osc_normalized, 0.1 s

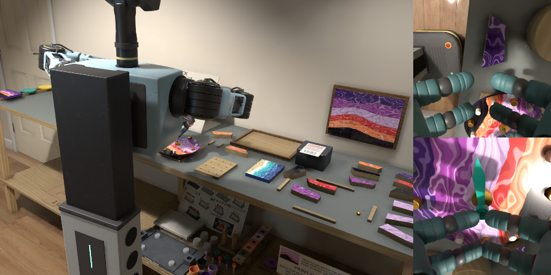R 456 75 70, 4 16 -99, -97 24 0, 4, tips 19 -10 109, 19 10 108, -19 5 108, -19 -6 108. L 395 233 128, 0 0 -100, 100 0 0, 14, tips 19 15 109, 19 -15 109, -19 -15 109, -19 15 109. Base. Camera -782 -626 649, 85 38 -38, 42 -91 4

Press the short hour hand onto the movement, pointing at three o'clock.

[-0.001, 0.001, -0.012, 0.000, 0.000, 0.000, 1.00, 0.000, 0.000, 0.000, 0.000, 0.000, 0.000, 0.000, 0.000, 0.000, 0.000, 0.000, 0.000, 0.000, 0.000, 0.000, 0.000, 0.000, 0.000, 0.75, 0.000, 0.000, 0.000, 0.000, 0.000, 0.000, 0.000, 0.000, 0.000, 0.000, 0.000, 0.000, 0.000, 0.000, 0.000]
